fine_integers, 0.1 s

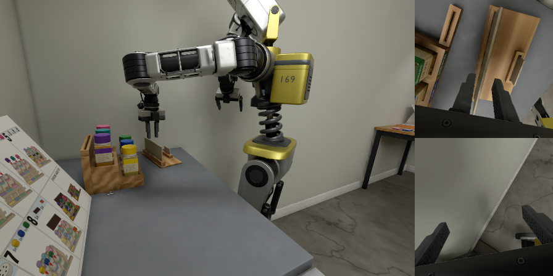R 254 -164 253, 12 -64 -76, -98 -19 0, 110. L 480 184 125, 0 0 -100, -32 -95 0, 26. Base. Camera -195 779 344, 51 -82 -25, -84 -54 4
25444,-16444,25266,20045,-16465,7364,11000,48040,18391,12512,30955,-5076,-10,2618,0,0,0

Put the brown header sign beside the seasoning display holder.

25458,-16435,25267,20045,-16464,7363,11000,48151,18484,9668,30951,-5090,13,2618,-1,5,4
